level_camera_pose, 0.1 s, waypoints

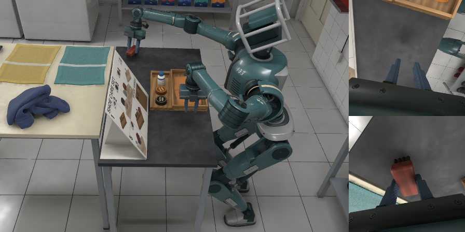R -173 1114 1760, -13 95 -29, 90 -1 -44, 39. L 129 1037 1187, 0 100 0, 100 0 5, 30. Base. Camera 1162, 4 67 74, 100 -6 0
R457778690487595471590499456039 L532759547500600500600500505030 B500500500

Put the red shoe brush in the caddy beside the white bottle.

R459770687488595471590499456036 L532759547500600500600500504030
